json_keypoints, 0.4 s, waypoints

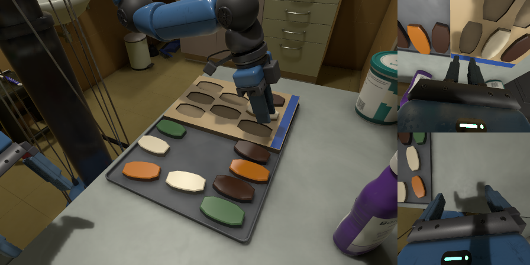R 521 -157 109, 38 26 -89, 54 -84 -1, 94. L 582 291 78, 31 14 -94, -34 94 3, 23. Base. Camera 824 -90 417, -59 46 -67, 65 75 -6
{"right": {"points": [474.6, -187.9, 215.7, 489.9, -108.9, 110.0, 551.6, -204.8, 108.8]}, "left": {"points": [545.3, 273.5, 190.6, 574.8, 310.9, 78.4, 589.7, 270.2, 77.1]}, "base": [0.0, 0.0, 0.000]}

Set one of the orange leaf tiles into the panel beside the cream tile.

{"right": {"points": [474.5, -187.9, 215.7, 489.8, -108.9, 110.0, 551.4, -204.8, 108.8]}, "left": {"points": [586.2, 200.5, 179.5, 616.8, 234.5, 66.9, 631.2, 198.5, 66.6]}, "base": [0.2, 0.0, 0.000]}
